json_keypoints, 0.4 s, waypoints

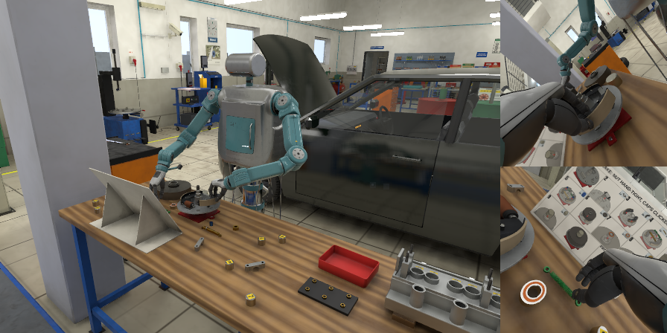R 528 -203 59, 3 8 -100, 98 21 5, 16, tips 15 32 124, 24 63 125, 6 63 125. L 431 108 110, 0 -35 -94, -1 94 -35, 1, tips 15 -39 125, 23 -55 126, 6 -56 125. Base. Camera 1418 1070 715, -75 -58 -31, -61 79 1
{"right": {"points": [523.4, -212.6, 178.7, 510.2, -206.4, 58.2, 545.1, -199.0, 60.1], "thumb": [14.9, 32.3, 124.3], "index": [23.6, 62.8, 125.2], "middle": [6.3, 63.2, 125.4]}, "left": {"points": [430.9, 150.6, 221.7, 431.3, 118.0, 105.7, 431.5, 98.0, 113.3], "thumb": [14.9, -38.9, 124.6], "index": [23.2, -54.6, 126.1], "middle": [6.4, -55.9, 125.4]}, "base": [0.0, 0.0, 0.000]}

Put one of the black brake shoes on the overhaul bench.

{"right": {"points": [513.3, -207.1, 196.7, 501.9, -199.0, 76.0, 537.1, -184.2, 79.8], "thumb": [14.7, 30.3, 124.7], "index": [23.8, 63.6, 125.5], "middle": [6.3, 63.7, 125.6]}, "left": {"points": [411.5, 203.0, 204.7, 411.7, 169.7, 89.0, 411.8, 151.0, 96.1], "thumb": [16.6, -57.0, 117.6], "index": [21.2, -44.0, 122.1], "middle": [5.7, -47.7, 121.4]}, "base": [0.0, 0.1, 0.000]}
